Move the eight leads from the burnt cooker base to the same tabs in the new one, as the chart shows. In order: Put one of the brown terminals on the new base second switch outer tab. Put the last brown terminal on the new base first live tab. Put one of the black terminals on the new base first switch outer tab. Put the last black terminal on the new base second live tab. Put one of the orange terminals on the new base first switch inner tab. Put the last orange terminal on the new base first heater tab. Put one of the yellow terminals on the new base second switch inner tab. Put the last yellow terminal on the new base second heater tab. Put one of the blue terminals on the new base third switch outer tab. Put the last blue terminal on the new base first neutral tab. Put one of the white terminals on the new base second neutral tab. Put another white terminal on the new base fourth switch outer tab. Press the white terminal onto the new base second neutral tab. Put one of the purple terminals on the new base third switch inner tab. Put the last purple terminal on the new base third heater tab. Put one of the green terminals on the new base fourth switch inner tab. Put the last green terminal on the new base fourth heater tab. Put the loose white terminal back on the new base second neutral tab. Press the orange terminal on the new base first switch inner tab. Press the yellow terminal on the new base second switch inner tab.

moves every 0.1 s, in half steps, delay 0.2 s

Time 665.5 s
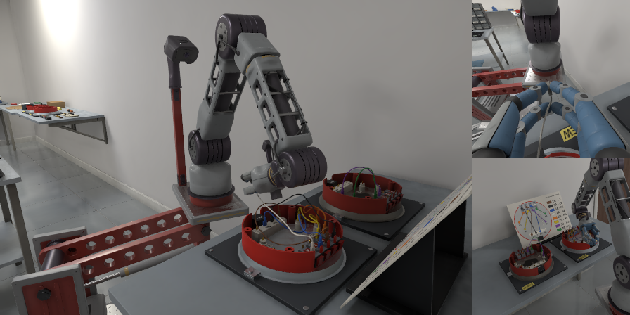C516 R508576450466545583593500538002t516488650i518505649m482506645r482494644e500481459

R496500511
R496500511
R495500509
R497500509
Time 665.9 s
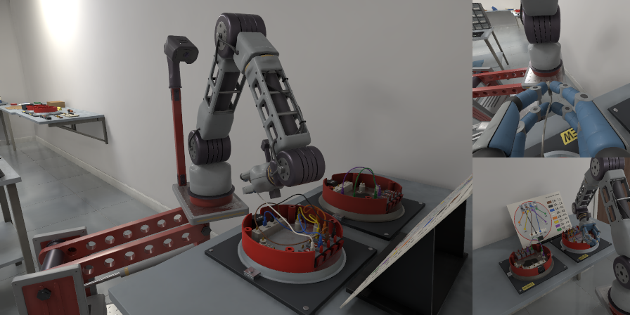C516 R507576452466545583593500538002t516488650i518505649m482506645r482494644e500480460

hold
hold
hold
R504500487
